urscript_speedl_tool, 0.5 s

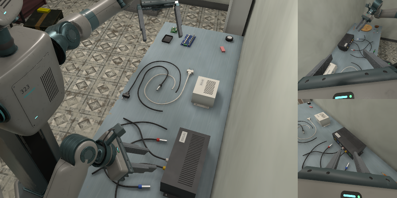R -5 715 410, 62 71 32, 39 7 -92, 51. L 52 555 849, 15 60 -78, -98 0 -19, 128. Base. Camera 1684, 0 73 68, 100 0 0

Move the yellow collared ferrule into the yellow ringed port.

speedl(in_tool([-0.027, -0.037, 0.082, -0.49, -0.03, 0.46]), a=5) # right
rq_move(188) # right
speedl(in_tool([0.000, 0.000, 0.000, 0.00, 0.00, 0.00]), a=5) # left
rq_move(0) # left
set_base([0.000, 0.000, 0.000])
